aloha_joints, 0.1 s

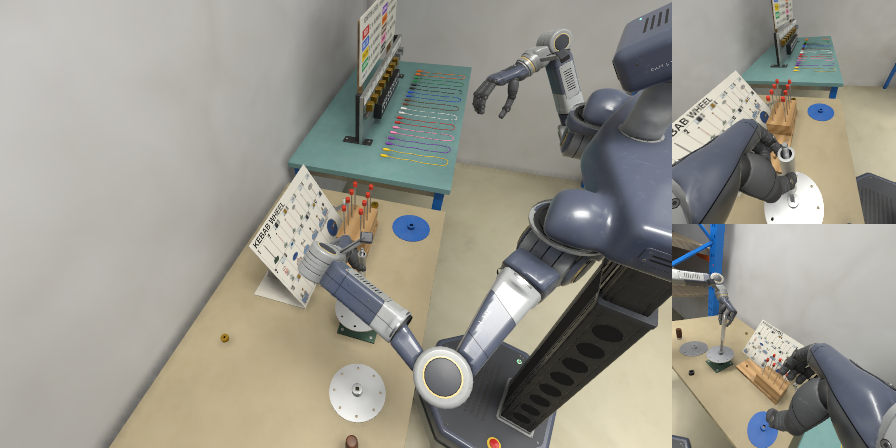R joints 84 67 -34 108 116 -102 -1, 332 -290 1233, 0 42 -91, 79 55 26, 50, tips 15 14 124, 21 80 125, 4 79 126, -12 80 122, -28 82 109. L joints 68 69 -78 80 111 -81 -27, 456 248 1022, -36 -35 -86, -70 71 0, 8, tips 15 -31 124, 15 -62 125, 7 -45 63, -10 -42 56, -22 -42 51. Torso joints 641. Base. Camera 165 760 1753, 41 -58 -71, -84 -55 -4
[1.183, 1.201, -1.368, 1.400, 1.931, -1.412, -0.472, 0.08, 0.015, -0.031, 0.124, 0.015, -0.062, 0.125, 0.007, -0.045, 0.063, -0.010, -0.042, 0.056, -0.022, -0.042, 0.051, 1.475, 1.174, -0.591, 1.890, 2.032, -1.778, -0.018, 0.52, 0.015, 0.014, 0.124, 0.021, 0.080, 0.125, 0.004, 0.079, 0.126, -0.012, 0.080, 0.122, -0.028, 0.082, 0.109, 0.641, 0.000, 0.000, 0.000]

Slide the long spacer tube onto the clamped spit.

[1.187, 1.128, -1.423, 1.359, 1.882, -1.367, -0.550, 0.00, 0.016, -0.041, 0.121, 0.017, -0.053, 0.123, 0.007, -0.045, 0.062, -0.010, -0.042, 0.056, -0.021, -0.042, 0.051, 1.475, 1.174, -0.591, 1.889, 2.032, -1.778, -0.018, 0.52, 0.015, 0.014, 0.124, 0.021, 0.079, 0.126, 0.004, 0.079, 0.126, -0.012, 0.080, 0.122, -0.028, 0.082, 0.109, 0.641, 0.000, 0.000, 0.000]
